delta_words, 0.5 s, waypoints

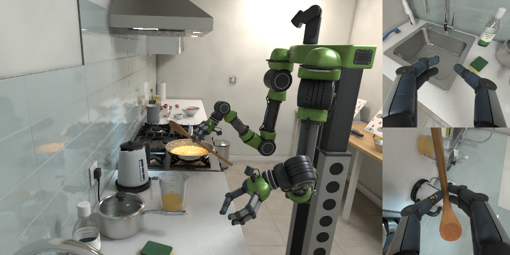R 33 445 1295, -62 33 -71, 6 -88 -47, 8, tips 0 -14 144, 12 11 147, -12 11 146. L 122 449 656, -74 50 -45, -47 9 88, 28, tips 0 23 145, 12 -22 147, -12 -22 146. Base. Camera 685, 1 29 96, 100 -3 0

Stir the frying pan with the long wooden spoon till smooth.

R left 30 up 10 away 70 tipnear 28 cw 28 tipright 11 close 8t500517493i500482491m500483492 L right 0 tipaway 0 close 1t500500500i500500500m500499501 B500500500
